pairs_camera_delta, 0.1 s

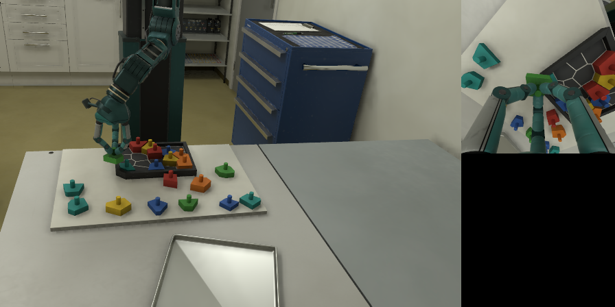R -340 -14 1225, -10 89 45, 79 -20 57, 8, tips 0 -12 151, 10 6 152, -11 6 151. Base. Camera 691, 10 -88 -46

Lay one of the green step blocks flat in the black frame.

position x=+44 y=-15 z=+30 rotation rx=-1.4 ry=+16.1 rz=+8.0 grip=-8 thumb thumb_x=+0 thumb_y=+12 thumb_z=-6 index index_x=-17 index_y=-10 index_z=-11 middle middle_x=+16 middle_y=-9 middle_z=-10
